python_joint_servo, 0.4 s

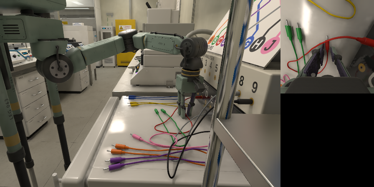R joints -50 105 91 99 -104 -89 -157, 739 13 19, -2 4 -100, 94 34 0, 20. Torso joints 618. Base. Camera 638 -609 309, -12 94 -33, 99 13 0
arm.servo_j([-0.877, 1.829, 1.595, 1.719, -1.807, -1.554, -2.747])
arm.gripper.move(0.020)
torso.move(0.618)
base.move(0.000, 0.000, 0.000)

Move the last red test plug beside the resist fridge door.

arm.servo_j([-0.875, 1.831, 1.599, 1.719, -1.803, -1.557, -2.747])
arm.gripper.move(0.000)
